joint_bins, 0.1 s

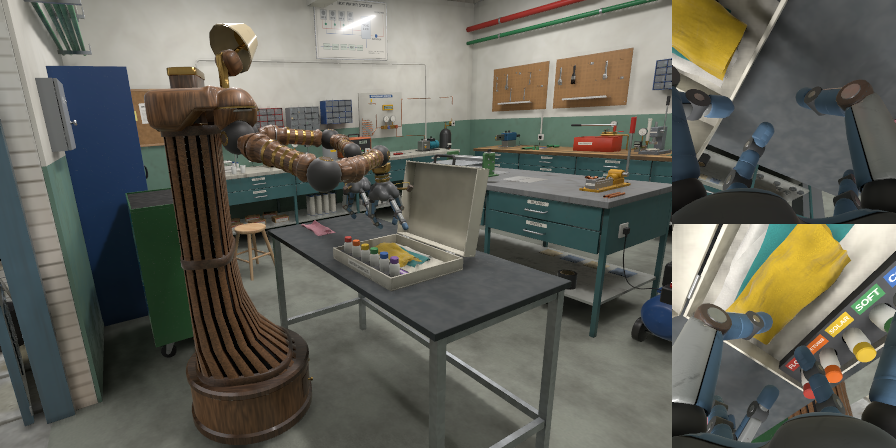R joints 57 75 -92 112 72 -89 -137, 653 -254 157, 10 3 -99, -97 -22 -10, 44, tips 0 -32 179, 146 0 157, 0 32 179, -143 0 161. L joints 19 84 -98 109 75 -86 100, 584 -60 160, 11 2 -99, -98 -15 -11, 44, tips 0 32 179, 145 0 159, 0 -32 179, -140 0 163. Torso joints 363. Base. Camera 203 -1811 590, 14 96 -26, 99 -16 -5

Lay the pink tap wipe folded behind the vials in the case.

121 127 128 130 130 125 137 57 128 128 128 128 128 128 128 128 128 128 128 128 138 128 127 137 129 128 127 58 128 128 128 128 128 128 128 128 128 128 128 128 128 128 128 128
